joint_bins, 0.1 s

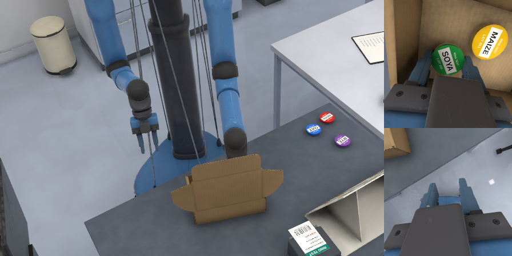R joints -25 0 116 -5 -95 13, 471 -59 146, 36 6 -93, 17 -99 0, 40. L joints 4 19 72 -1 -83 9, 582 256 27, 14 3 -99, 22 -97 0, 56. Torso joints 725. Base. Camera 1687 249 1412, -72 -9 -69, -2 99 -11

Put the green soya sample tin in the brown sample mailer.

128 128 128 128 128 128 108 128 128 127 128 129 128 192 128 128 128 128
